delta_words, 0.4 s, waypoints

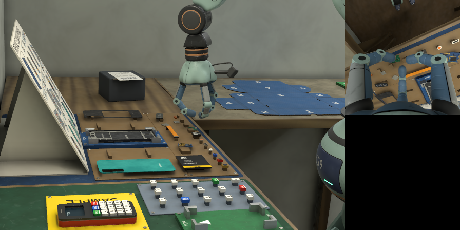R 92 392 1438, 11 99 -3, -66 5 -75, 24, tips 0 -26 133, 14 8 133, -15 9 133. Base. Camera 435, 1 26 96, 100 -6 0

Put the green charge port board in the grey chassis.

R left 5 down 1 away 21 tipnear 1 ccw 38 tipleft 5 close 20t500510500i499498500m503498500 B500501500
